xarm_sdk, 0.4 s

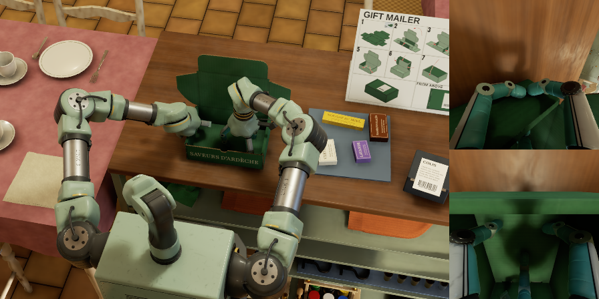R 589 -60 16, 1 1 -100, -88 48 -1, 74, tips 0 -48 146, 34 23 145, -39 23 146. L 634 112 32, 60 -2 -80, 69 52 51, 11, tips 0 14 131, 5 -3 130, -18 -9 133. Base. Camera -602 -294 1555, 60 15 -79, 21 -98 -3
right.set_servo_cartesian([588.6, -59.7, 16.4, -179.6, 0.8, -118.7])
right.set_gripper_position(442)
right.move_thumb(0.0, -48.5, 146.5)
right.move_index(34.4, 22.9, 144.7)
right.move_middle(-38.7, 23.1, 145.7)
left.set_servo_cartesian([633.9, 112.2, 31.6, 147.5, 19.0, 115.6])
left.set_gripper_position(64)
left.move_thumb(0.0, 14.4, 130.8)
left.move_index(4.7, -2.9, 130.1)
left.move_middle(-18.2, -8.9, 132.6)
base.move(0.0, 0.0, 0.0)

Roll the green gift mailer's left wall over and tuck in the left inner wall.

right.set_servo_cartesian([586.7, -63.6, -5.0, -179.3, 0.0, -118.3])
right.set_gripper_position(576)
right.move_thumb(0.0, -47.6, 146.7)
right.move_index(60.9, 26.7, 147.2)
right.move_middle(-48.1, 26.8, 148.2)
left.set_servo_cartesian([635.4, 113.8, 26.0, 147.7, 18.9, 115.7])
left.set_gripper_position(0)
left.move_thumb(0.0, -0.1, 122.1)
left.move_index(-12.1, 6.5, 114.6)
left.move_middle(4.1, 2.1, 115.3)
base.move(-0.1, 0.0, 0.0)
